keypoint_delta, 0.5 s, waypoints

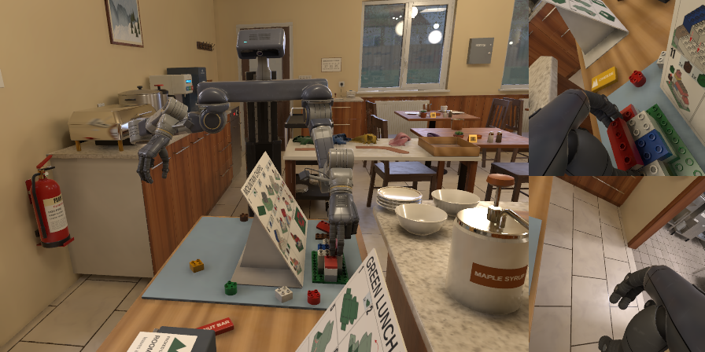R -365 329 1120, 0 100 0, -62 0 -78, 42, tips 14 18 124, 23 75 125, 6 75 125, -10 40 66, -21 39 60. L 180 457 864, 0 100 0, 13 0 99, 62, tips 16 -7 125, 24 -84 125, 6 -84 125, -10 -42 56, -22 -42 51. Base. Camera 548, -1 29 96, 100 3 0

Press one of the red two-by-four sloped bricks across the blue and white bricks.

R500500500503500504497500497t500500500i500500500r500500500l500500500 L500500500502501517498501484t499507500i500489500m500490500r500501508l500502505 B500500500
